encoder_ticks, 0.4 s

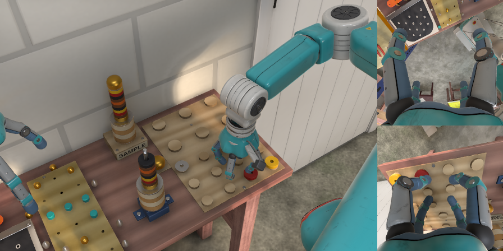R joints 68 49 -70 118 77 -88 67, 379 -165 60, 1 0 -100, 97 25 1, 45, tips 0 -29 123, 29 0 123, 0 29 123, -29 0 123. L joints 119 58 -93 74 -60 99 -50, 508 249 374, 0 0 -100, 0 -100 0, 126, tips 0 73 123, 73 0 123, 0 -73 123, -73 0 123. Torso joints 431. Camera 109 336 819, 42 -52 -74, -79 -61 -2
2818,2609,1250,3393,2926,1047,2811,45,0,-29,123,29,0,123,0,29,123,-29,0,123,3400,2705,988,2892,1371,3174,1477,126,0,73,123,73,0,123,0,-73,123,-73,0,123,431

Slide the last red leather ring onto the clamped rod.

2756,2677,1232,3454,2879,1083,2800,45,0,-29,123,30,0,123,0,29,123,-29,0,123,3400,2705,988,2892,1371,3174,1477,126,0,73,123,73,0,123,0,-73,123,-73,0,123,431
